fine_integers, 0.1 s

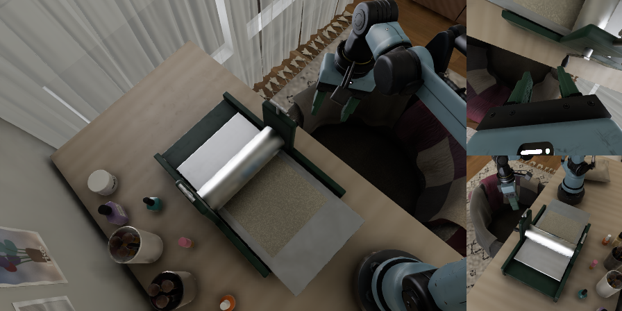R 351 123 172, -16 15 -98, 23 97 11, 51. Camera 35 244 732, 36 14 -92, 2 -99 -14
35054,12284,17164,-3284,-29391,-1960,5120

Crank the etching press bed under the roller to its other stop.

36395,13246,15528,-4696,-28232,-2804,5122
